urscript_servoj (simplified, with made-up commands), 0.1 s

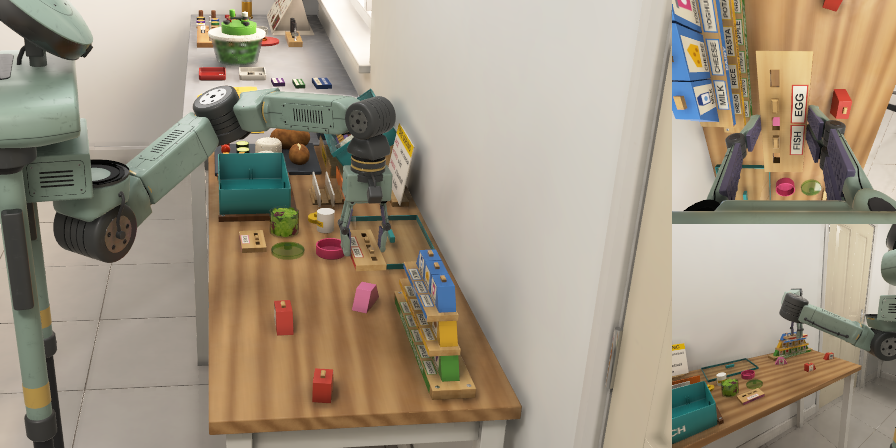R joints -44 110 78 97 68 99 40, 713 -66 183, -1 0 -100, -99 11 1, 55. Torso joints 592. Base. Camera 218 -1609 926, 25 88 -40, 96 -26 3
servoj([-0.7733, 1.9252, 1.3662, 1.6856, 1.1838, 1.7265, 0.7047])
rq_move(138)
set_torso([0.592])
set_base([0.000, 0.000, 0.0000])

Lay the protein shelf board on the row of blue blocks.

servoj([-0.6266, 1.9459, 1.3952, 1.5374, 1.1941, 1.7414, 0.7234])
rq_move(158)
set_base([0.000, 0.000, 0.0002])
